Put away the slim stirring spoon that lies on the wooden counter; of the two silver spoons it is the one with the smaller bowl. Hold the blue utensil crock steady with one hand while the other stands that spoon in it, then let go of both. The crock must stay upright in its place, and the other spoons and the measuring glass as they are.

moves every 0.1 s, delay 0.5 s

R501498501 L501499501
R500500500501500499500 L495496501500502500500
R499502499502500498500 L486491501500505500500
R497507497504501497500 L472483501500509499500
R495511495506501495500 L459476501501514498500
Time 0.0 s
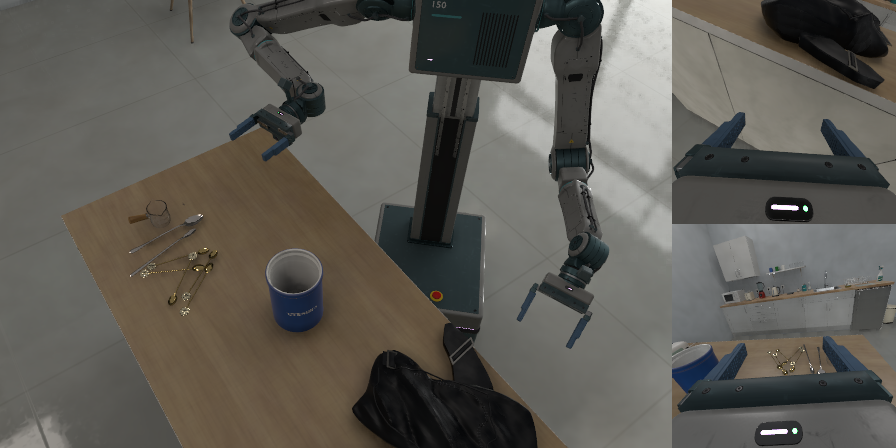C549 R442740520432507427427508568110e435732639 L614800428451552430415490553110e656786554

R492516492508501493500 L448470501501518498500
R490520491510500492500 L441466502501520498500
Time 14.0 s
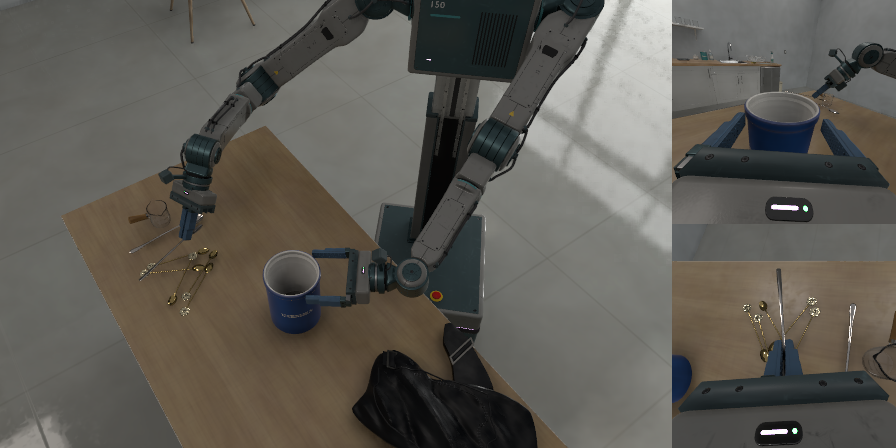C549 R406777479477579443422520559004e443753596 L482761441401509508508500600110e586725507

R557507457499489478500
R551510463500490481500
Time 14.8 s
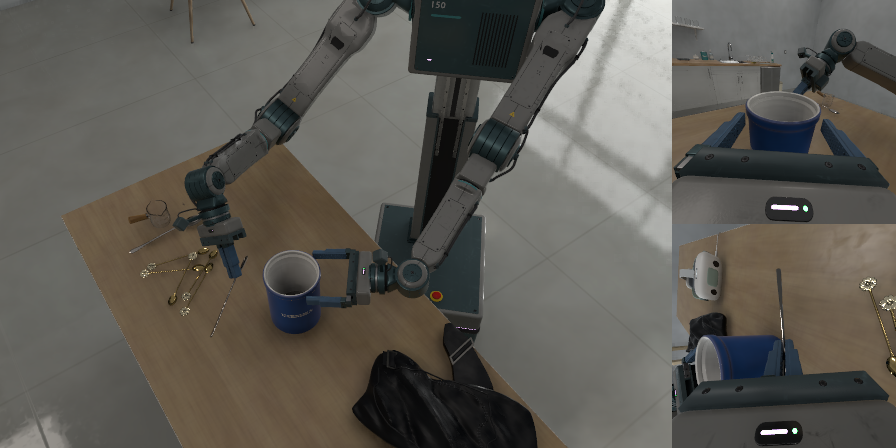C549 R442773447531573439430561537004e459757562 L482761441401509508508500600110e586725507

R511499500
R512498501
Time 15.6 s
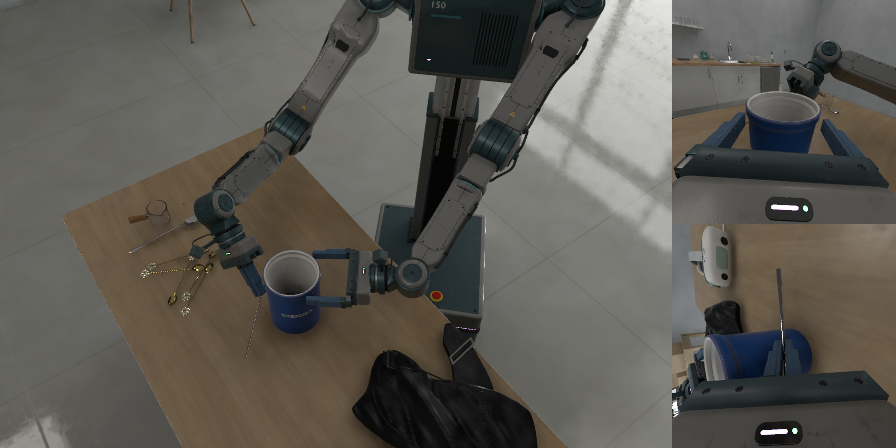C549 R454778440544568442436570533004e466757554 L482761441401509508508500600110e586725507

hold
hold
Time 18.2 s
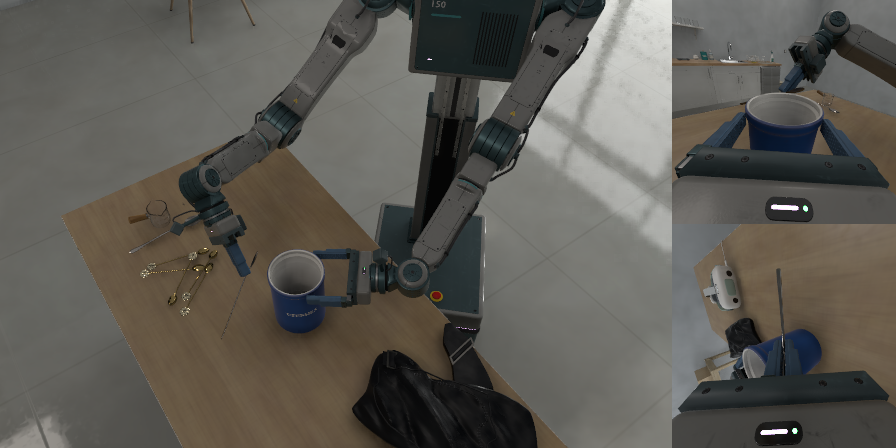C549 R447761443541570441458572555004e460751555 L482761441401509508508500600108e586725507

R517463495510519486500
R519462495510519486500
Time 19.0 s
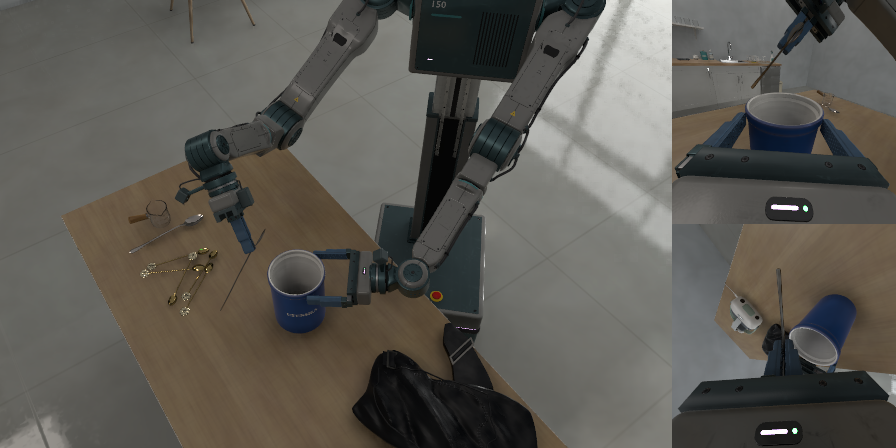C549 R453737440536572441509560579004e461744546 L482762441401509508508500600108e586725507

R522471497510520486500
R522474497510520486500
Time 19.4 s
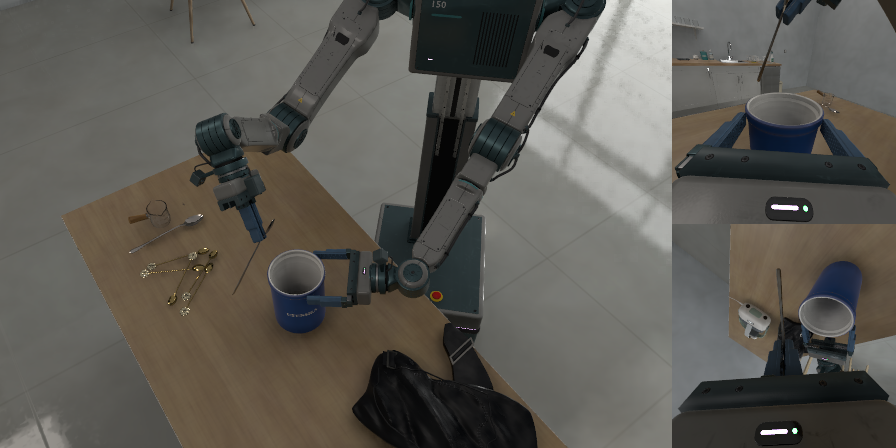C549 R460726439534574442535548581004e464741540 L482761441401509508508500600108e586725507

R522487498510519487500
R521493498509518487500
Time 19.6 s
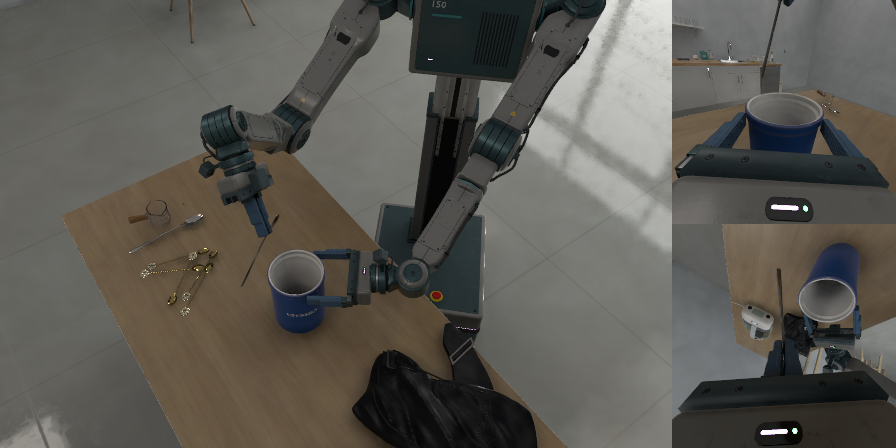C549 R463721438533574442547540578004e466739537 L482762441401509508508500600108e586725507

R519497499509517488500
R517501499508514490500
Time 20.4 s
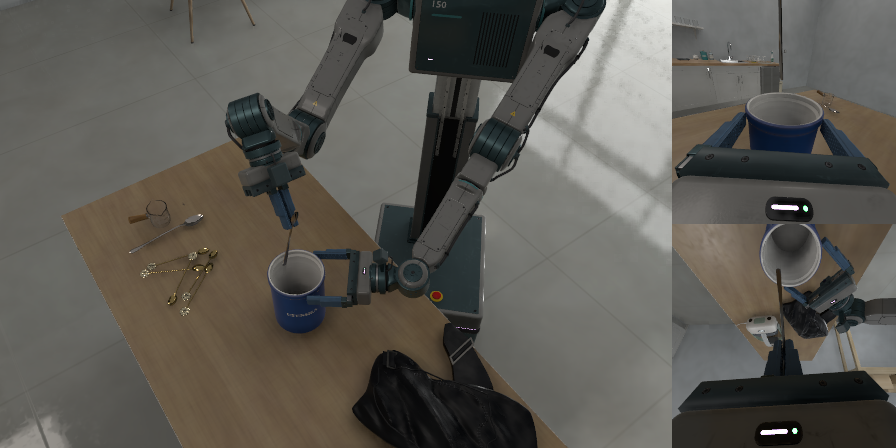C549 R476714436532578446582506556004e476735528 L482762441401509508508500600108e586725507

R501499501
hold
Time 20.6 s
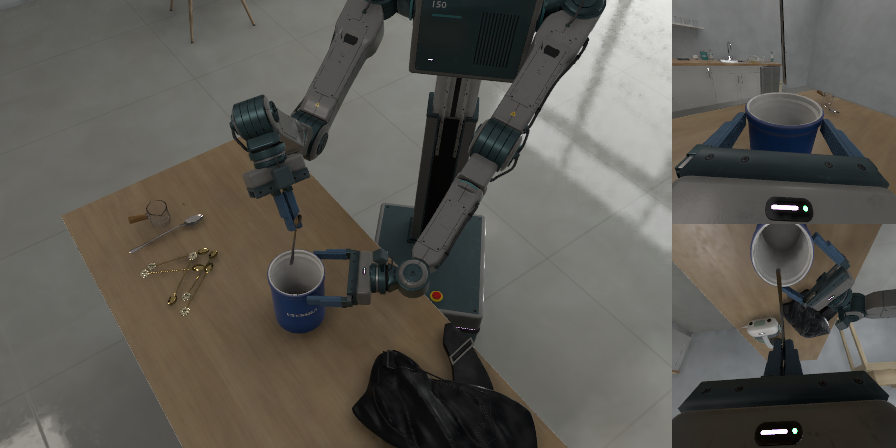C549 R478715436531578446585502552004e477736527 L482762441401509508508500600108e586725507

hold
R501508501
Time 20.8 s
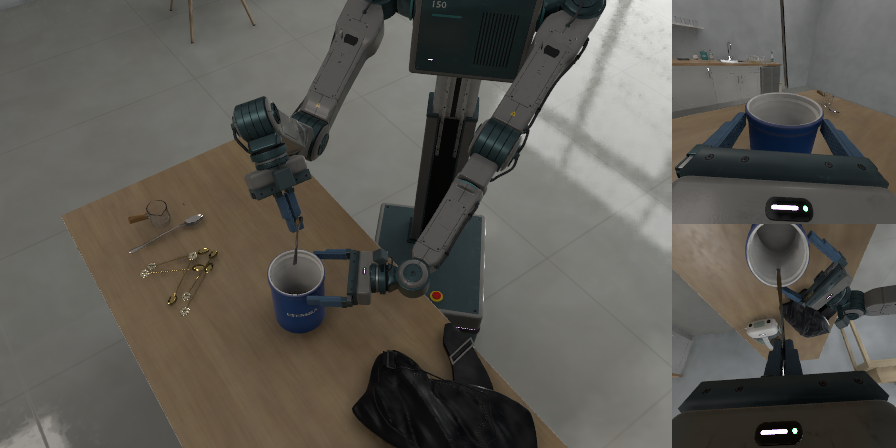C549 R478715436532578446586500551004e478736527 L482762441401509508508500600108e586725507

R501520501
R501537501
R500549501500501500500
R500559502
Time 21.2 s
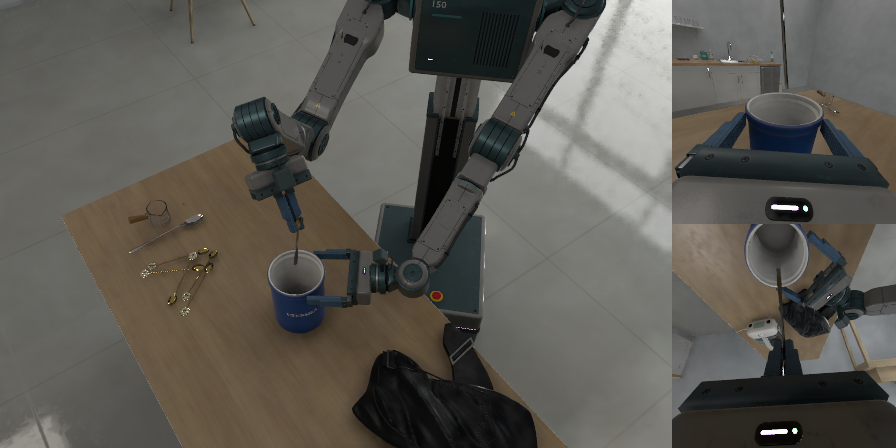C549 R478716436532578446586499551004e478736527 L482762441401509508508500600108e586725507

R500563502
R500560503
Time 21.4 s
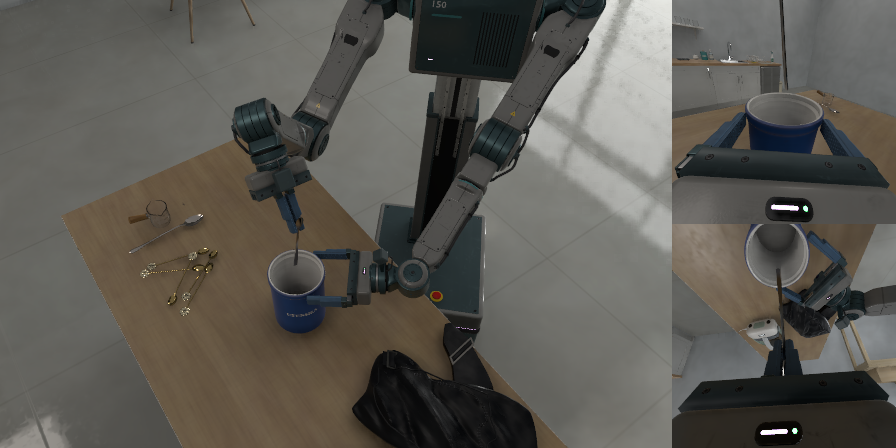C549 R478717436532578446586500551004e478737527 L482762441401509508508500600108e586725507

R501554503
R501545503500500501500
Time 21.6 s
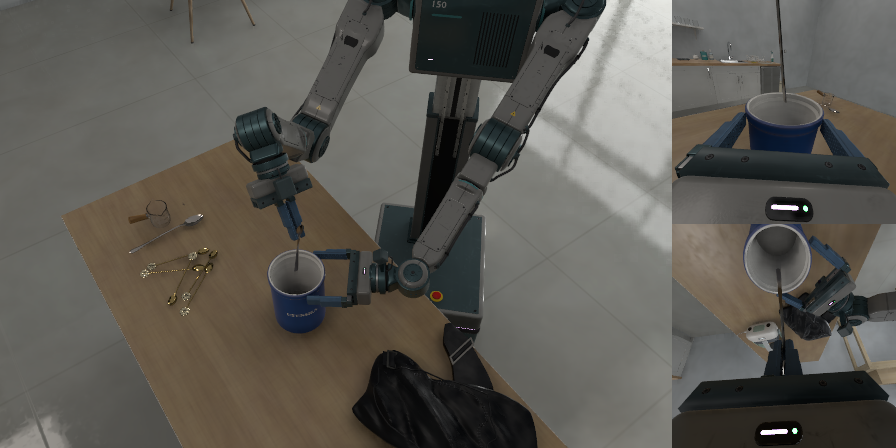C549 R478723436532578446586499551004e478740529 L482762441401509508508500600108e586725507

R501536502
R501526502
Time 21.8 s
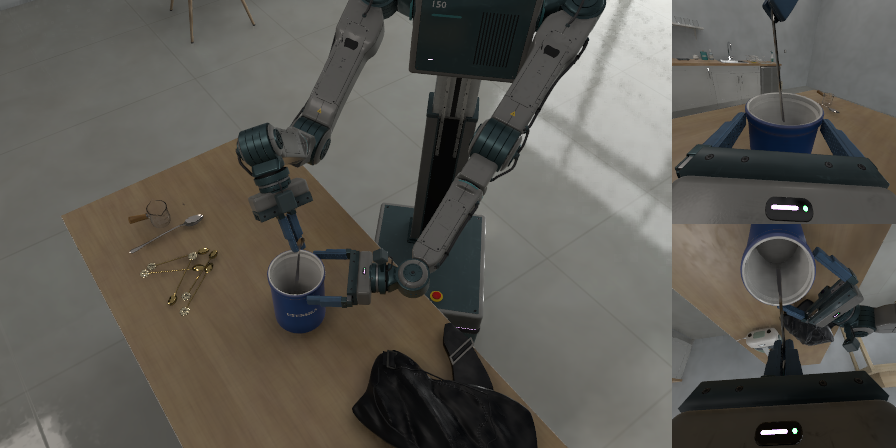C549 R478733436532578446587499550004e479745533 L482762441401509508508500600108e586725507

R500519502
R500514502
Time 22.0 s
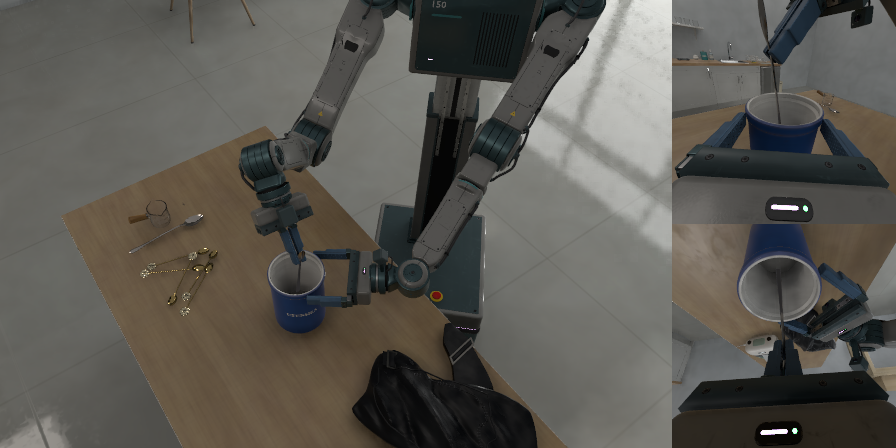C549 R478743436532578446587499550004e479751537 L482761441401509508508500600108e586725507

R500511502
R501506501
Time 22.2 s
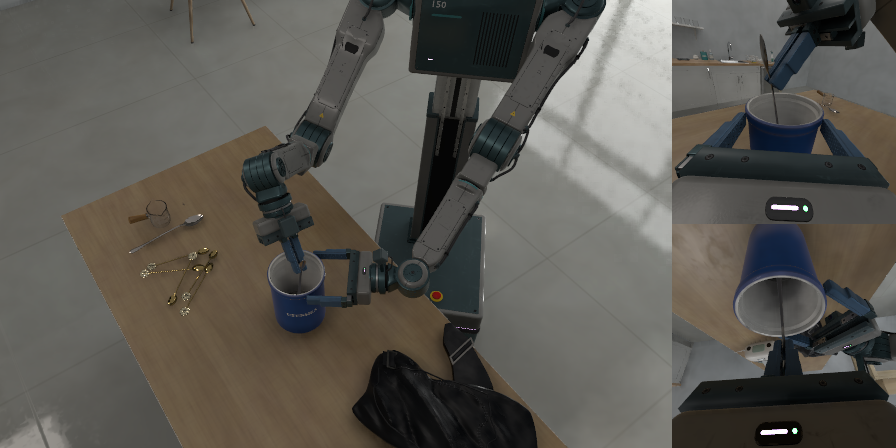C549 R478751436531578446587500550004e480755540 L482761441401509508508500600108e586725507

hold
hold
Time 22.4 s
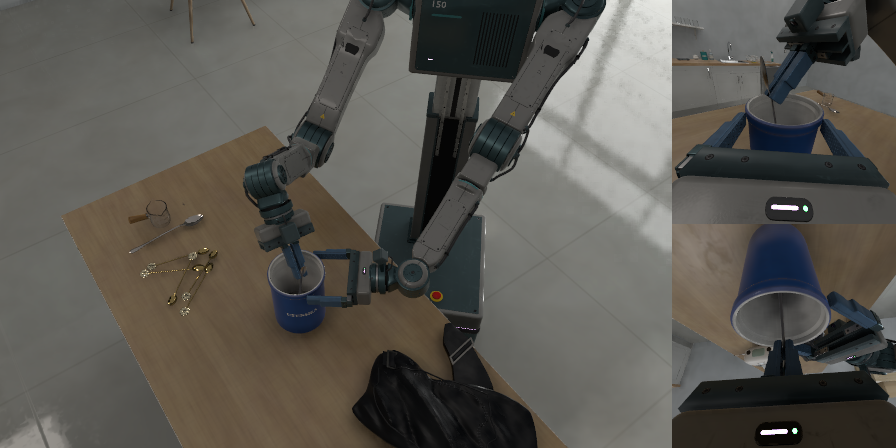C549 R478755436531579446587500550004e481757542 L482762441401509508508500600108e586725507

R501499501
hold
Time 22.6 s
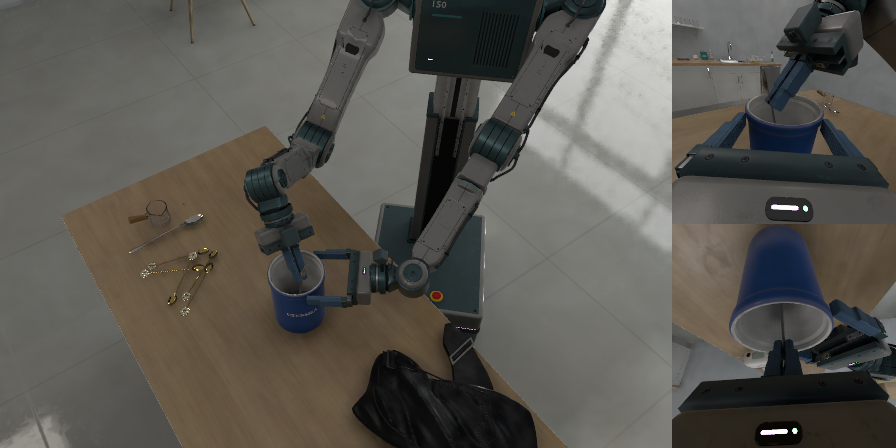C549 R478758436531579447587500550004e481758543 L482762441401509508508500600108e586725507

hold
R501498501500500500520
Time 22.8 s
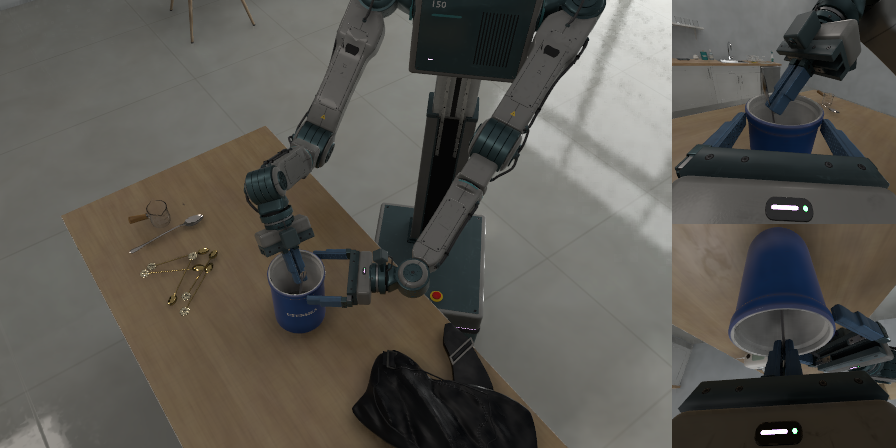C549 R478759436531579446587500550004e481759544 L482762441401509508508500600108e586725507

hold
hold
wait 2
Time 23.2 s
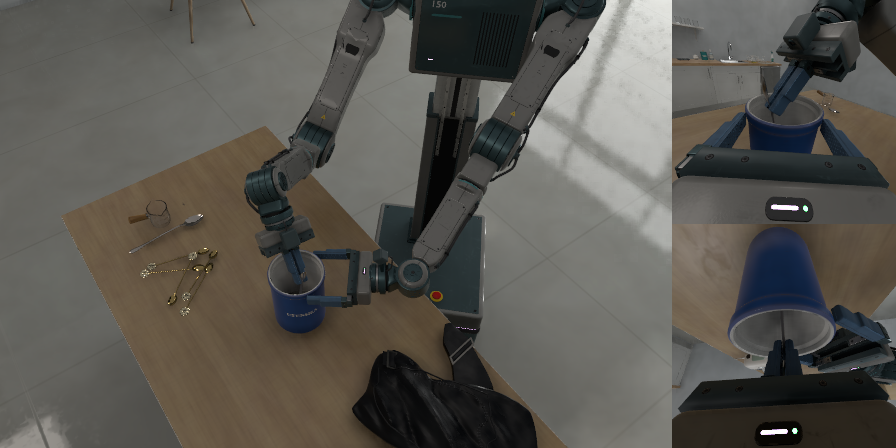C549 R478760436531579446587500550004e481759544 L482762441401509508508500600108e586725507

hold
hold
hold
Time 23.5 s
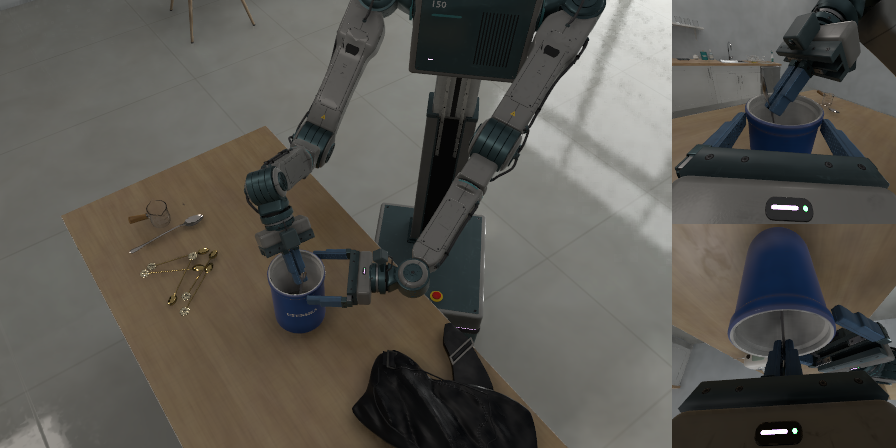C549 R478760436531579446587500550007e481759544 L482762441401509508508500600108e586725507

R499494504
R497486508499500500500
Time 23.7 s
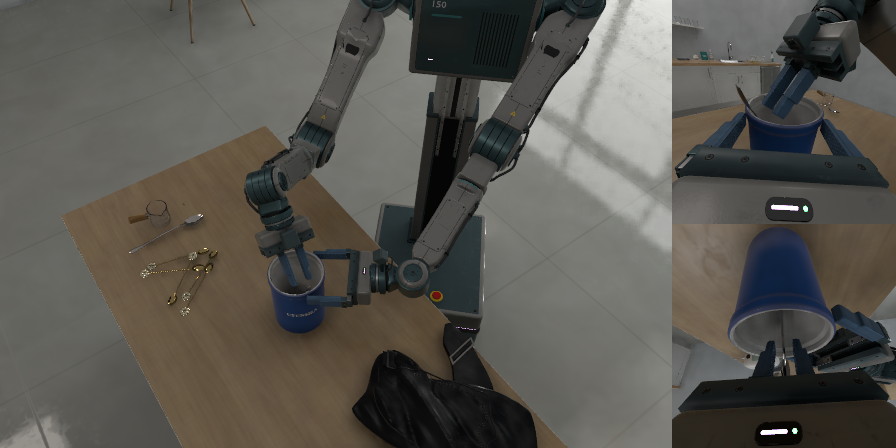C549 R478759436531579447587500550024e481759544 L482762441401509508508500600108e586725507

R493473515
R490460521
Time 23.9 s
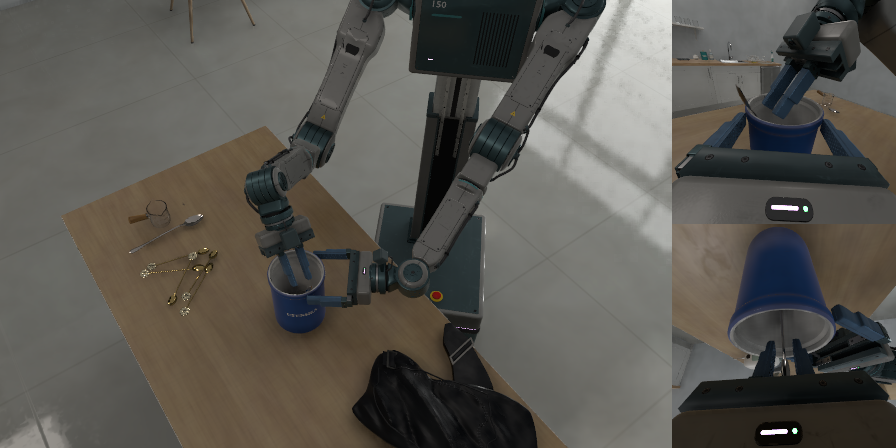C549 R478759436531579447587500550024e481759544 L482762441401509508508500600108e586725507

R488450525
R486445527
R487446525 L502497504500500500510
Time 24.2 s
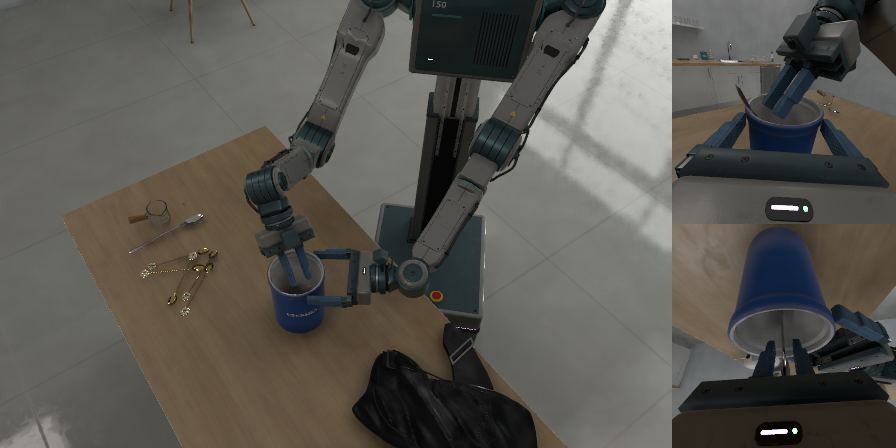C549 R478759436531579447587500550024e481759544 L482762441401509508508500600108e586725507

R489452523
R492460518
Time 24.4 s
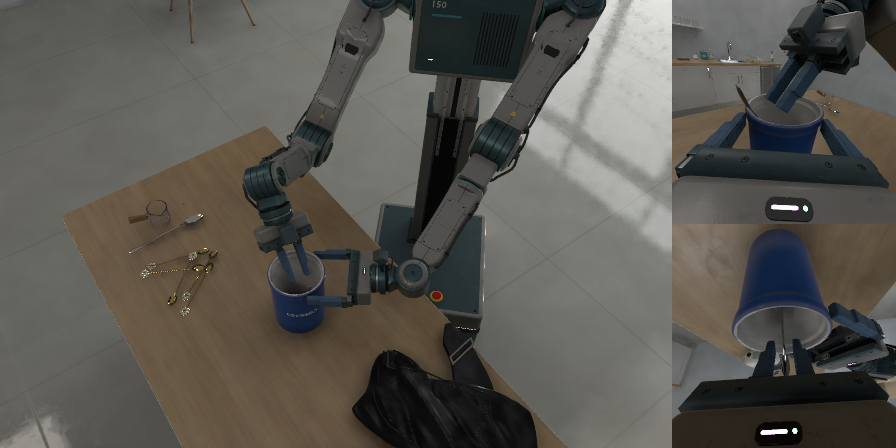C549 R477756438531578446587500550024e479758544 L482762441401509508508500600108e586725507

R494469514
R497479510
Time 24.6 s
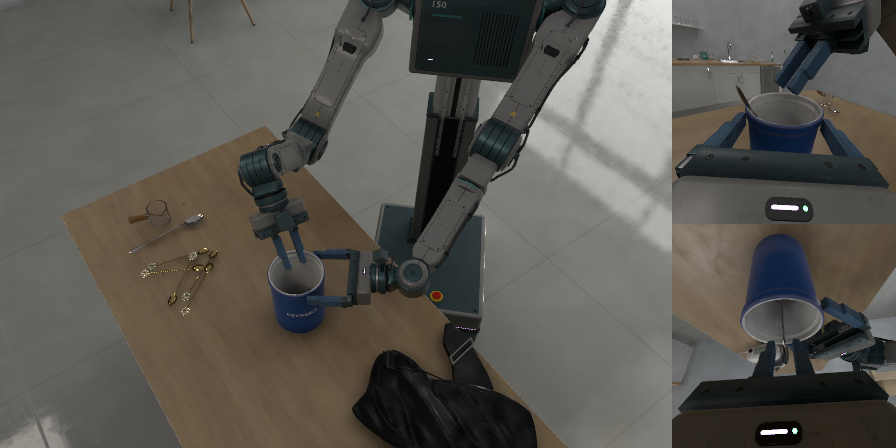C549 R475749442531578446587500550024e476756545 L482762441401509508508500600108e586725507

hold
R500494503 L506496503e503519505
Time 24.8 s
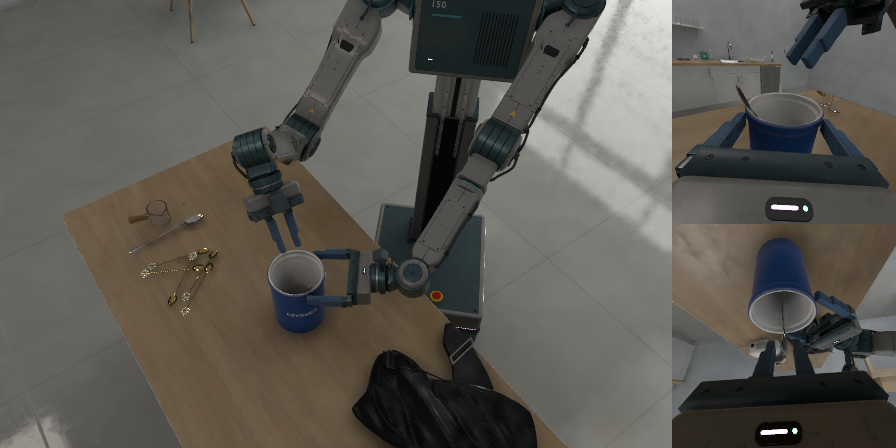C549 R472740446531578446587500550024e471753545 L482762441401509508508500600108e586725507

L514496502e506540514
L524495500e511551520
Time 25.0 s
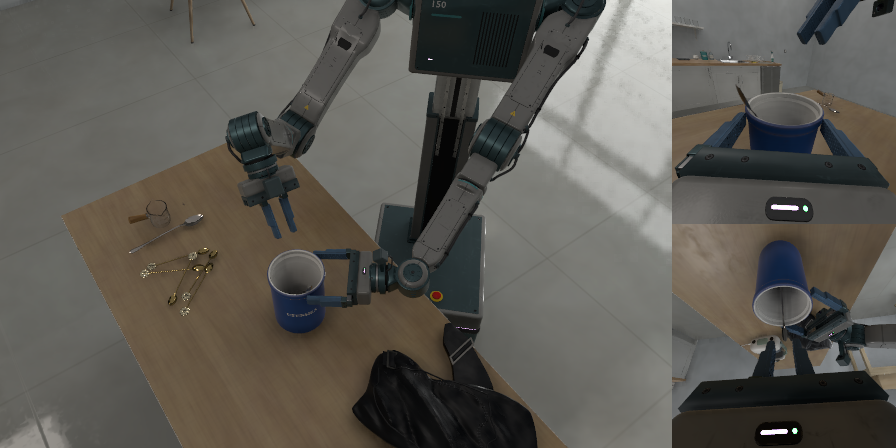C549 R470733449531578446587500550024e468750545 L482762441401509508508500600108e586725507

L537492498
L546487497
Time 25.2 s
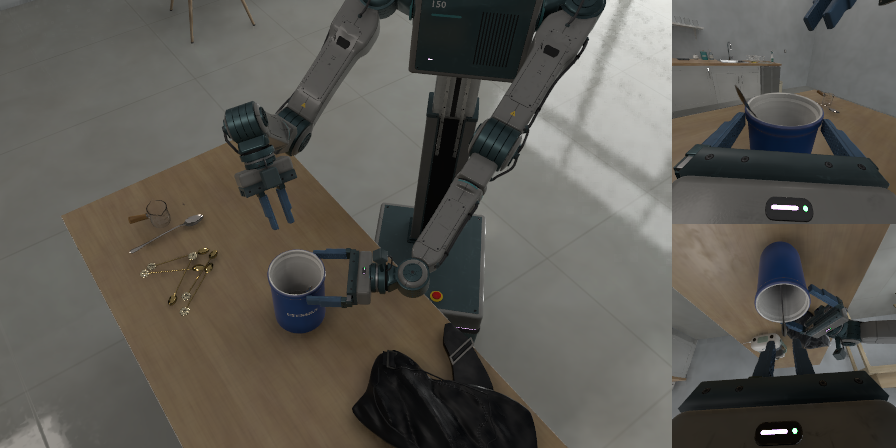C549 R469729451531578446587500550024e466748545 L482761441401509508508500600110e586725507

L550482495500500501500
L549478494
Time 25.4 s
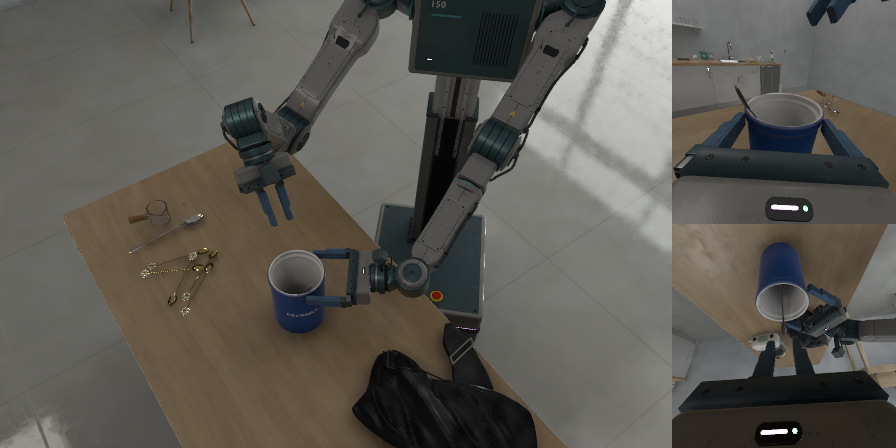C549 R469728451531578446587500550024e465748545 L482761441401509508509500600110e586726507

L541477493
L534478494
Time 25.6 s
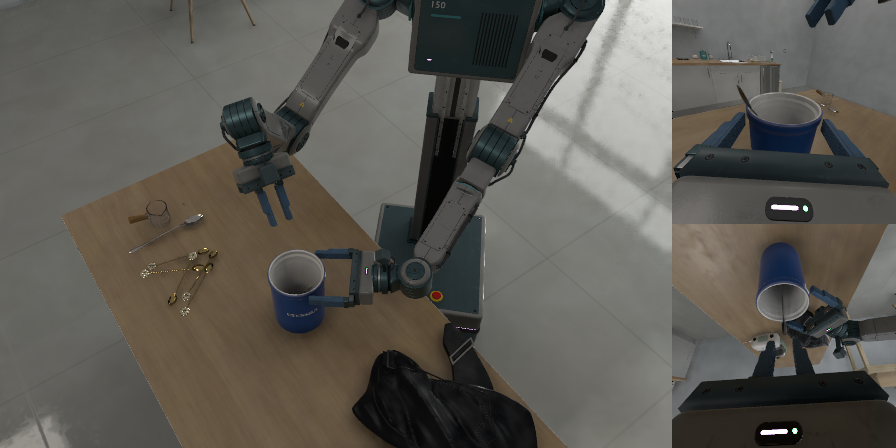C549 R469728451531578446587500550024e465748545 L484761441401509509509500600110e587735511

L524481495
L518485497
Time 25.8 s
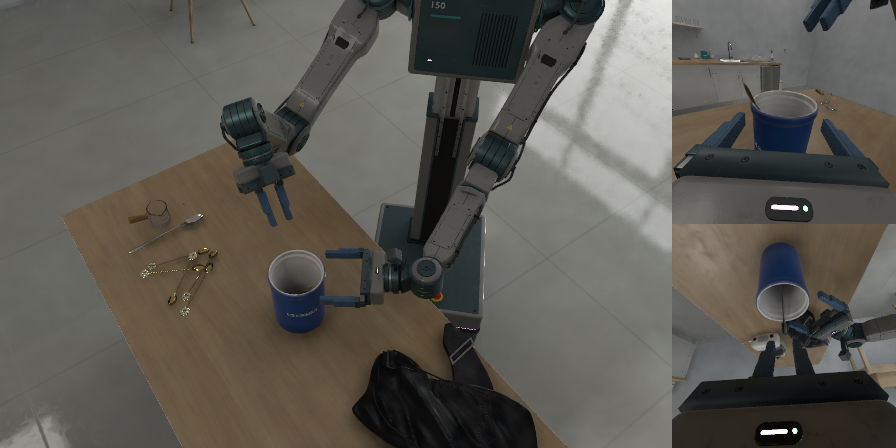C549 R469728451531578446587500550024e465748545 L491760440401509508508500600110e590744515

L510490499
hold
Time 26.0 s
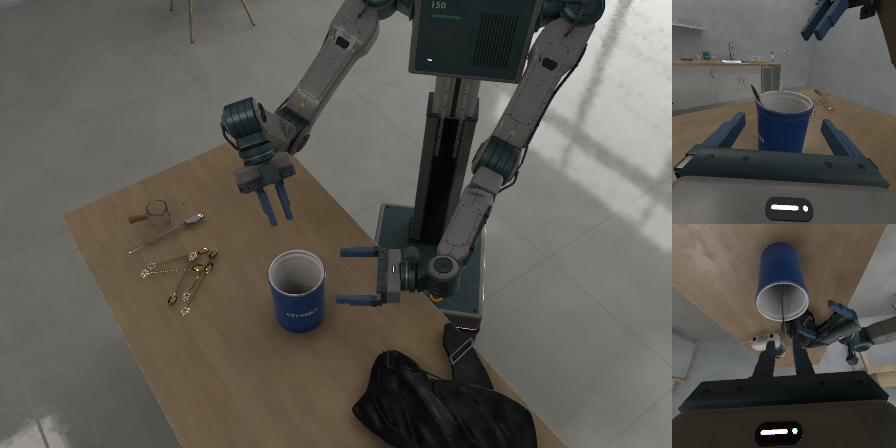C549 R469728451531578446587500550024e465748545 L499757439401509508508500600110e593749517

L503497501
hold
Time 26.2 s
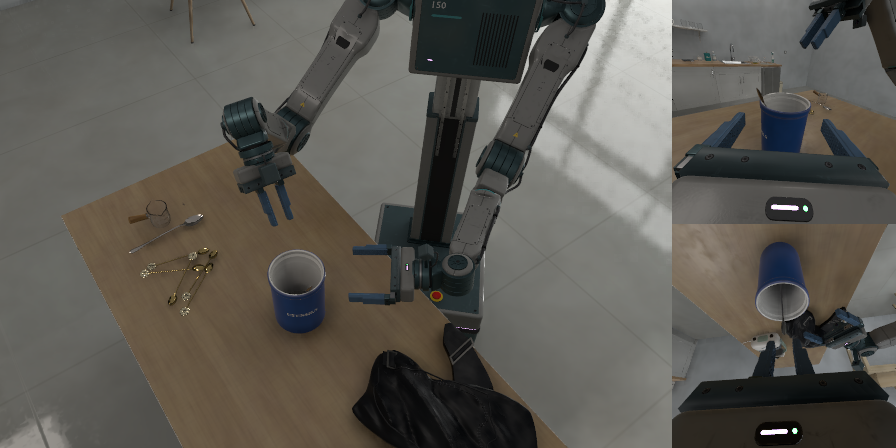C549 R469728451531578446587500550024e465748545 L505753438401509508508500600110e596751517

hold
hold
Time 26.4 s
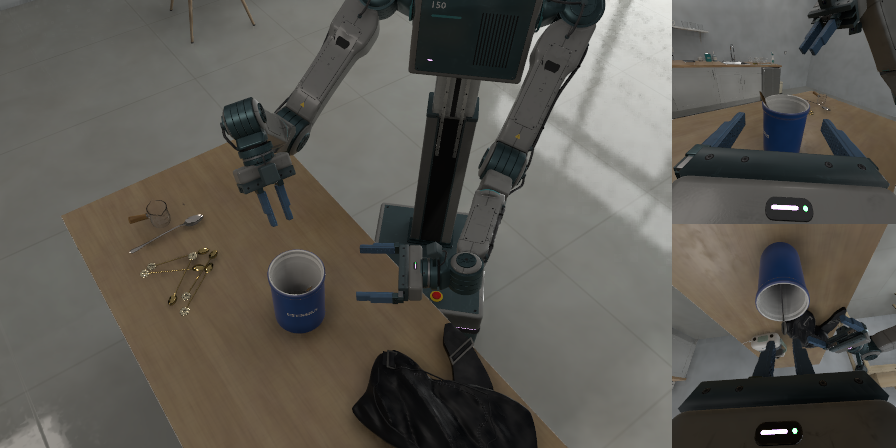C549 R469728451531578446587500550024e465748545 L508751437401509508508500600110e597752517

hold
hold
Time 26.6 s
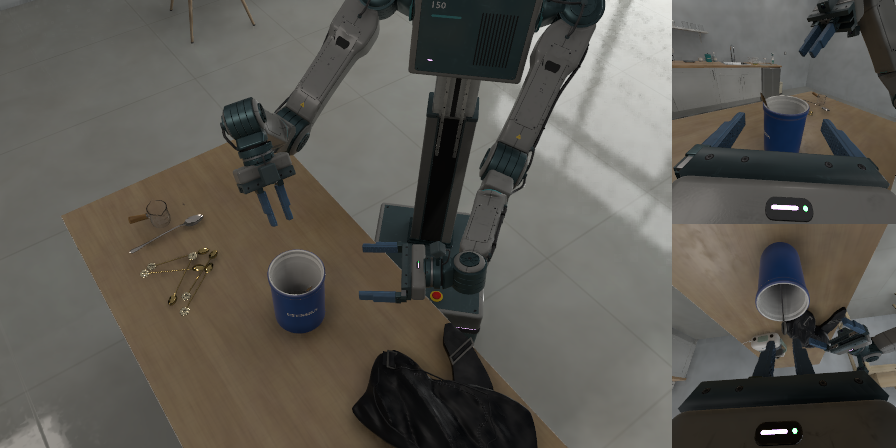C549 R469728451531578446587500550024e465748545 L509750437401509509509500600110e598752517

hold
hold
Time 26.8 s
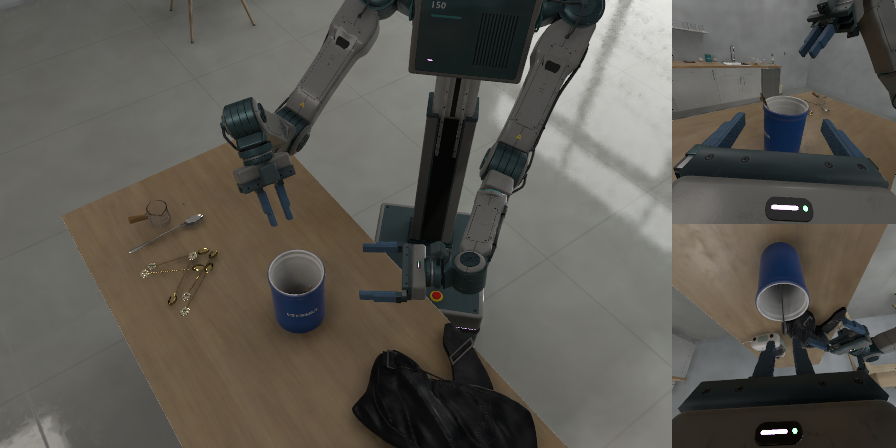C549 R469728451531578446587500550024e465748545 L509750437401509509509500600110e598752517

hold
hold
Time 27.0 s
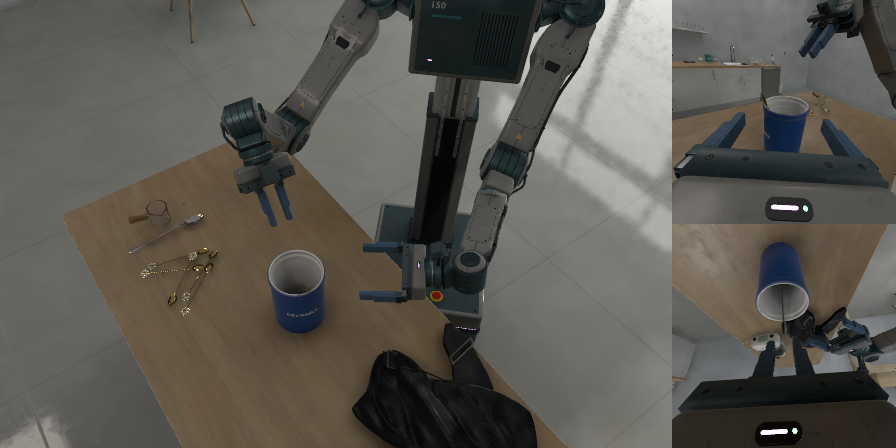C549 R469728451531578446587500550024e465748545 L509750437401509509509500600110e598752517

hold
hold
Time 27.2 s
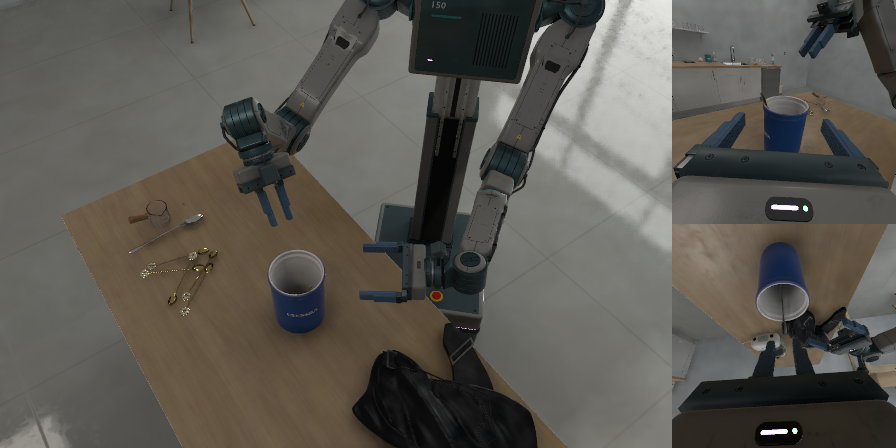C549 R469728451531578446587500550024e465748545 L509750437401509509509500600110e598752517

hold
hold
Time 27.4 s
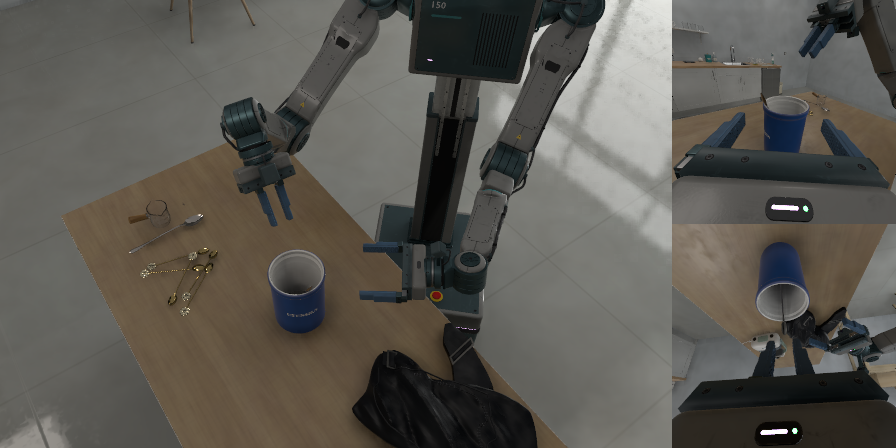C549 R469728451531578446587500550024e465748545 L509750437401509509509500600110e598752517

done
